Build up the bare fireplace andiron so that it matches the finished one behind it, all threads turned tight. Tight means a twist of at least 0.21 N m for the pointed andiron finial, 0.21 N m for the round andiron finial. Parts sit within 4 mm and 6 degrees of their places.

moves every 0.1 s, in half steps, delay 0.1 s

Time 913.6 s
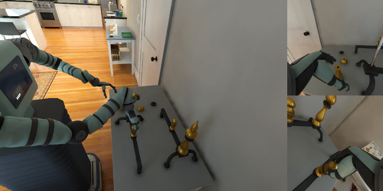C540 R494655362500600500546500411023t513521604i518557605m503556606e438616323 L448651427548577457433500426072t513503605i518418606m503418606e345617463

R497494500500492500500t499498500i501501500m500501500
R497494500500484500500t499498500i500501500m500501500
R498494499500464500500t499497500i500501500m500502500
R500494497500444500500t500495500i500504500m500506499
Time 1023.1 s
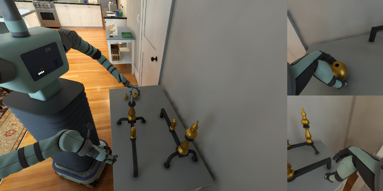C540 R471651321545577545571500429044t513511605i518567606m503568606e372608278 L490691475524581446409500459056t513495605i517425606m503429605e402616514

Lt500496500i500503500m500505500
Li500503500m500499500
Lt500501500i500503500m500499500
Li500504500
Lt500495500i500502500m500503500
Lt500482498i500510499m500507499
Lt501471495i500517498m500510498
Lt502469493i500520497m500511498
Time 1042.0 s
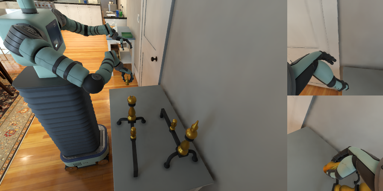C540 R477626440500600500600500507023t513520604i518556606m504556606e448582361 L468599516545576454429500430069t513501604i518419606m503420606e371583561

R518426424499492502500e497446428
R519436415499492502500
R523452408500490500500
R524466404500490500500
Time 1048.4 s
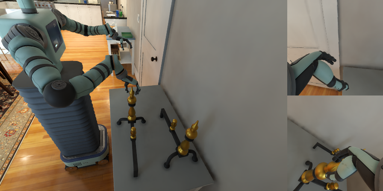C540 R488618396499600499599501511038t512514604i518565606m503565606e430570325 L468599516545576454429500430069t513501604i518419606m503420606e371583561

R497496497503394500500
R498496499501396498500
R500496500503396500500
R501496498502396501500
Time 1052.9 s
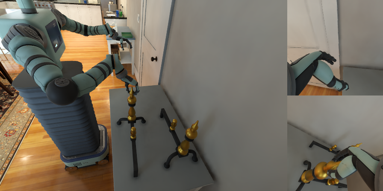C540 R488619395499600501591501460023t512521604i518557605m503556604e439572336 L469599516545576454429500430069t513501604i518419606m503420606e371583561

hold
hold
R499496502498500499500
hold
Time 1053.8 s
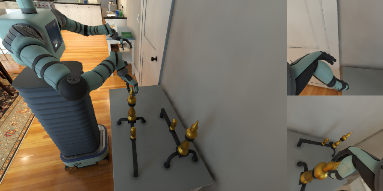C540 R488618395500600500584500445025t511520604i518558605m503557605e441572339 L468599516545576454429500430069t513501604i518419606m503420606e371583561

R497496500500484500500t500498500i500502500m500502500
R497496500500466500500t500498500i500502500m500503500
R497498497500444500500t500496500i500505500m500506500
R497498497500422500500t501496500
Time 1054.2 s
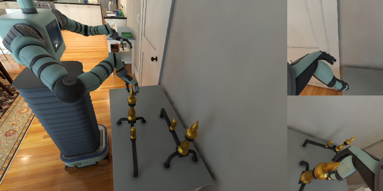C540 R488618396500600500595500469031t511517604i518561605m502560605e437572333 L469600516545576454429500430069t513501604i518419606m503420606e371583561

R497498497502404501500m501504500
R497498497502396501500
R498496499501396498500t501499500
R498496499503396500500
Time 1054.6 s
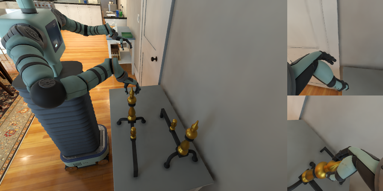C540 R488619395499600499594501533037t512514604i518564605m503564605e430568324 L468599516545576454429500430069t513501604i518419606m503420606e371583561

R498496499502396501500
R501496498503398500500
R500496500503400500500
R499496502502398501500
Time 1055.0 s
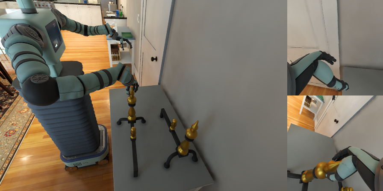C540 R488619395500600499535501594038t513514604i518564605m503564605e430564323 L469599516545576454429500430069t513501604i518419606m503420606e371583561

R497496500500396500500
R497496500501396498500
R497496500500396500500
R497496500499396502500
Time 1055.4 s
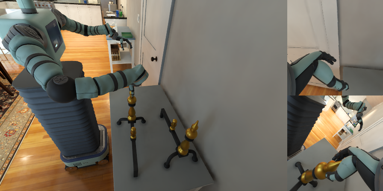C540 R488618395500600501467499595038t513514604i518564605m503564605e437568332 L469599516545576454429500430069t513501604i518419606m503420606e371583561

R497496500498404499500
R497496500498440499500
R497496500497478500500
R497498497
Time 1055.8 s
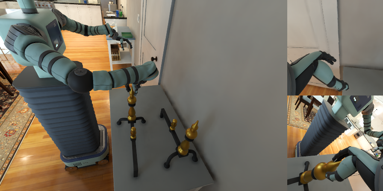C540 R488618396500600501422499562038t513514604i518564605m503564605e447568346 L469600516545576454429500430069t513501604i518419606m503420606e371583561

hold
hold
hold
hold
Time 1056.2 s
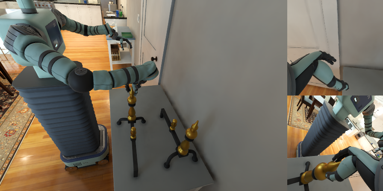C540 R488618395500600500422500562038t513514604i518564605m503564605e447568346 L468599516545576454429500430069t513501604i518419606m503420606e371583561

hold
R497498500
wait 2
Rt500503500i500497500m500497500
R497498500500502500500t500505500i500495500m500495500
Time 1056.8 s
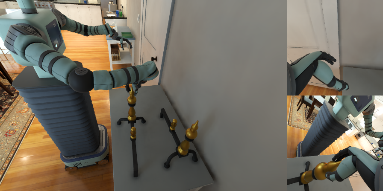C540 R488619395500600500422500562038t513514604i518564605m503564605e447568346 L468599516545576454429500430069t513501604i518419606m503420606e371583561

Ri500495500
R498496499498502499500t500504500i500495500m500495500
R498496499498504499500t500504500i500495500m500495500
R497496500500506500500i500499500m500495500
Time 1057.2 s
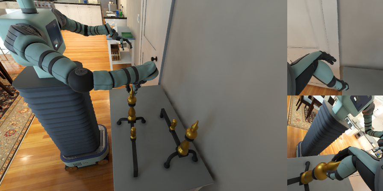C540 R488619395500600500423500563028t513518604i518559605m503559605e447568346 L469599516545576454429500430069t513501604i518419606m503420606e371583561

R496496499500512500500t500501500i500498500m500499500
R498498499501522498500t501506499i499495499m500499499
R498498499501542498500t501513497i499491498m500497499
R496498499500562500500t502516496i499489497m500495498
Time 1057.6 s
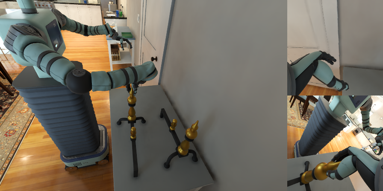C540 R488619395500600500433500574025t512520604i518558606m503557605e444569341 L469599516545576454429500430069t513501604i518419606m503420606e371583561

R496498499500580500500
R498498499500594500500t503516496i500488497m500494498
R498496499501600498500
R498498499501602498500
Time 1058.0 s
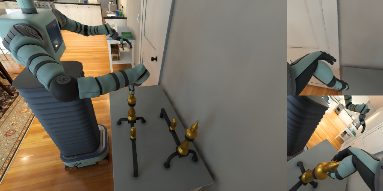C540 R488619395500600499480501598023t512521604i518557606m503557605e437569332 L468599516545576454429500430069t513501604i518419606m503420606e371583561

R498498499501600498500
R497498500501598498500
R496498499500600500500
R496498499500600500500
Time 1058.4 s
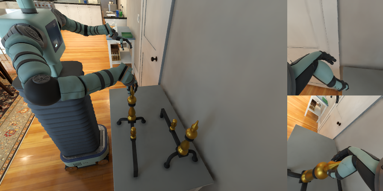C540 R488619396500600499553501585023t512521604i519557606m503556605e429563322 L468599516545576454429500430069t513501604i518419606m503420606e371583561

R497498500501600498500
R497498500501602498500
R497498500500602497500
R498498499498602499500
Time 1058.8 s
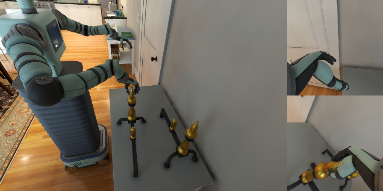C540 R488619396499600500597501525023t512521604i519557606m503557605e430565324 L469599516545576454429500430069t513501604i518419606m503420606e371583561

R498498499497602500500
R499496502497594500500
R499496502497558497500
hold
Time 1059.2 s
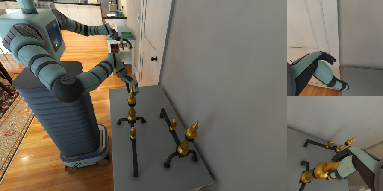C540 R488619396500600501586501448023t512521604i519557606m503556605e441572338 L469600516545576454429500430069t513501604i518419606m503420606e371583561

Rt505516495i498488496
hold
Rt503512497i499491497m501496499
Rt500504499i500497499m500499499
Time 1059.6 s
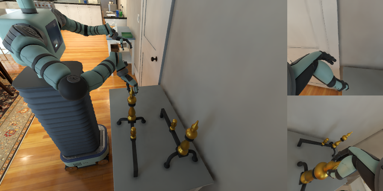C540 R488619395500600500584500445023t513521604i518557606m503556605e441572339 L468599516545576454429500430069t513501604i518419606m503420606e371583561

R497496500500498500500t499500500i501500500m500501500
R497496500500492500500t499499500i501501500m500502500
R497496500500484500500t499498500i500501500m500502500
R497498500500466500500t499498500i500502500m500502500
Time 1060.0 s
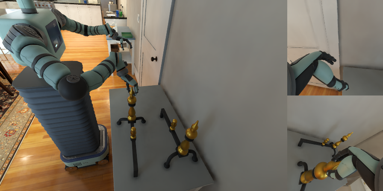C540 R488619396500600500586500449027t512519604i519559606m503558605e440572337 L469599516545576454429500430069t513501604i518419606m503420606e371583561

R498498499500444500500t499495500i500507500m500505500
R497498497500422500500t500495500i500506500m500506500
R496496499502404501500t501497500i499504500m500504500
R497496497502396501500e460456447
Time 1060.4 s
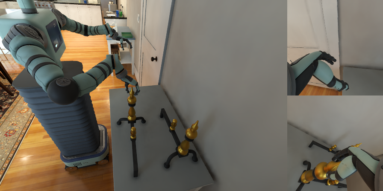C540 R488619396500600499599500485036t511515604i519564606m503563605e435570330 L468599516545576454429500430069t513501604i518419606m503420606e371583561

R497498497502396501500i499500500
R498498499502398501500
R498496499503398500500m501500500
R500494500503398500500
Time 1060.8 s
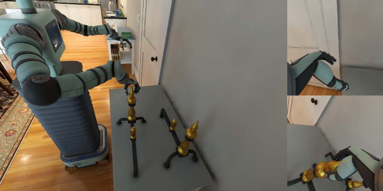C540 R487619395499600498574502567038t512514604i518565606m503564605e429561322 L468599516545576454429500430069t513501604i518419606m503420606e371583561

R500496500503398500500
R500496500503396500500
R499496502502396501500
R497496500500396500500
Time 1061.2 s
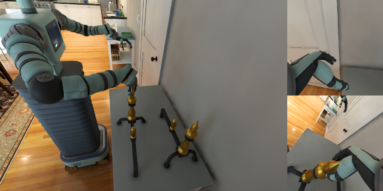C540 R488619395500600500506500600038t513514604i518565606m504564605e435566328 L468599516545576454429500430069t513501604i518419606m503420606e371583561

R497496500500394500500
R497496500500396500500
R497496500498404499500
R497496500497440500500
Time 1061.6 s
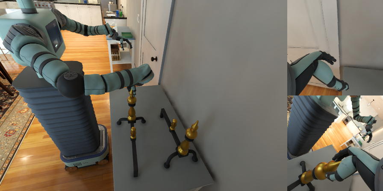C540 R488619395500600501434499575038t513514604i518565606m504564605e445568343 L469599516545576454429500430069t513501604i518419606m503420606e371583561

R497496500497478500500
hold
hold
hold
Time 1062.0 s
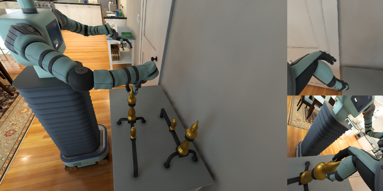C540 R488619395500600500422500562038t513514604i518565606m504564605e447567346 L468599516545576454429500430069t513501604i518419606m503420606e371583561

R498498499
Rt500505500i500494500m500495500
hold
R497498500498502499500t500505500i500493500m500495500
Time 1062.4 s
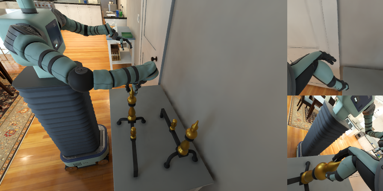C540 R488619395500600500422500562033t513516604i518562606m504562605e447567346 L469599516545576454429500430069t513501604i518419606m503420606e371583561

R497498500498504499500t500504500i500493500m500495500
R497496497500504500500t500504500i500493499m500495500
R497496497500504500500t500499500i500498499m500495500
R498498499500508500500t501503499i500495498m500499499
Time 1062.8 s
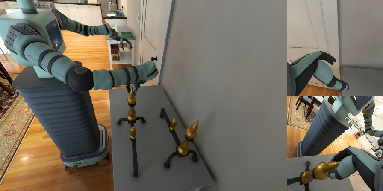C540 R488619395500600500423500564026t512519605i518557606m504557606e447567345 L468599516545576454429500430069t513501604i518419606m503420606e371583561

R498498499500516500500t501510498i500491498m500498499
R498498499500532500500t502516496i499488497m500496498
R498496499501552498500t502517496i499488497m500495498
R497496497501572498500i499487496
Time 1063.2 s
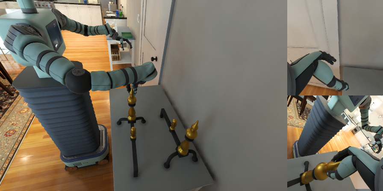C540 R488619396500600499437500577024t512520604i518556606m504556605e443568340 L469599516545576454429500430069t513501604i518419606m503420606e371583561

R497498497500588500500t503516496
R498498499500598500500
R498496499501600498500
R498498499501600498500
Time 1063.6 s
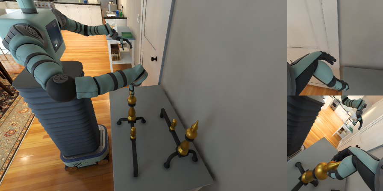C540 R488619396500600499489501599023t512520604i518556606m504556605e436567330 L468599516545576454429500430069t513501604i518419606m503420606e371583561

R498498499501600498500
R497498497501600498500
R496498499500600500500
R497498500500600500500
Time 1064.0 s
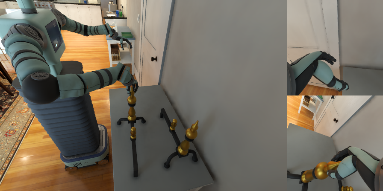C540 R488619396500600499561501579023t512521604i519556606m504556605e429560322 L468599516545576454429500430069t513501604i518419606m503420606e371583561

R497498500501602498500
R497496500500602497500
R497496500500602497500
R497496500498602499500
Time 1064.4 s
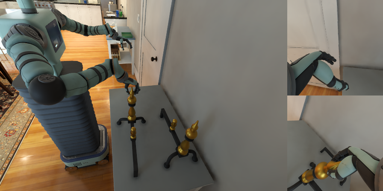C540 R488619396499600500600501506023t512521604i519556606m504556605e434567328 L469599516545576454429500430069t513501604i518419606m503420606e371583561

R497498500498602499500
R497496500497578497500
R497496500496536499500
hold
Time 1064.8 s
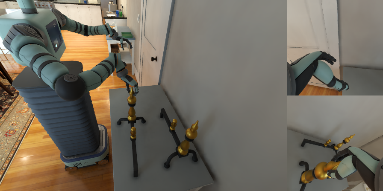C540 R488619395500600500586500448023t512521604i519556606m504556605e441570337 L469600516545576454429500430069t513501604i518419606m503420606e371583561

Rt505516496
R497496500500500500500
Rt502508498i499493498m500497499
Rt499500500i500499500m500501500
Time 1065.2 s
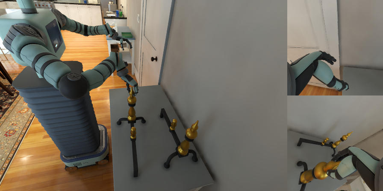C540 R488619395500600500584500445023t513521604i519556606m504556605e442570339 L468599516545576454429500430069t513501604i518419606m503420606e371583561

R497496500500496500500t499499500i500501500
R497496500500490500500t499499500i500501500m500502500
R497496500500474500500t500498500i500502500m500502500
R497496500500454500500t500497500i500502500m500503500
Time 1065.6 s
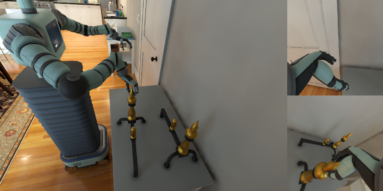C540 R488619396500600500585500448027t512519604i519559606m503558605e441570338 L469599516545576454429500430069t513501604i518419606m503420606e371583561

R497498497500432500500t500495500i500507500m500506500
R497498497502412501500i499505499m500505500e458474443
R497498497502400501500t501498500
R497496500503396500500
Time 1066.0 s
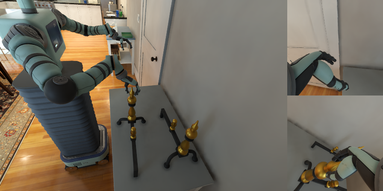C540 R488619396499600499600501504037t512514604i518564605m503564605e432565326 L468599516545576454429500430069t513501604i518419606m503420606e371583561

R497496500503396500500
R498498499502398501500
R500496497502398501500
R501496498503398500500
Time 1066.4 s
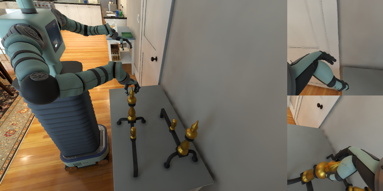C540 R488619395499600498568502574038t513514604i518565605m503565605e429559322 L468599516545576454429500430069t513501604i518419606m503420606e371583561

R500496500503398500500
R497496500502396501500
R497496500502396501500
R499496502500396500500
